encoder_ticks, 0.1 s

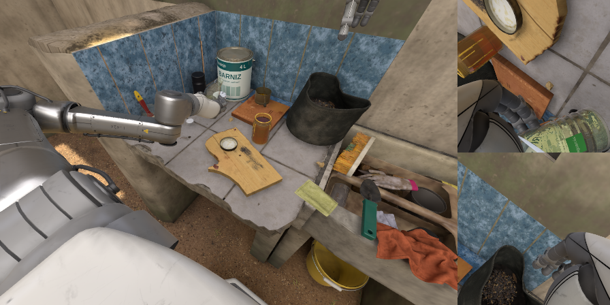R joints 117 27 -68 59 -101 91 -123, 659 108 384, 0 0 -100, 100 0 0, 104, tips 9 -10 133, 25 112 135, 7 113 135, -11 113 131. L joints 5 88 -28 135 1 -50 -21, 572 453 123, 79 60 -15, -46 73 51, 49, tips 13 -18 134, 25 -84 135, 7 -84 135, -11 -82 131. Torso joints 678. Camera 120 48 496, 55 38 -74, 57 -82 0
3378,2350,1270,2722,903,3081,652,104,9,-10,133,25,112,135,7,113,135,-11,113,131,2100,3052,1726,3588,2062,1482,1807,49,13,-18,134,25,-84,135,7,-84,135,-11,-82,131,678

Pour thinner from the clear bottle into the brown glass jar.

3378,2350,1270,2722,903,3081,652,104,9,-10,133,25,112,135,7,113,135,-11,113,131,2204,3058,1637,3609,2133,1460,1700,35,10,-37,130,25,-71,133,7,-81,135,-11,-78,131,678
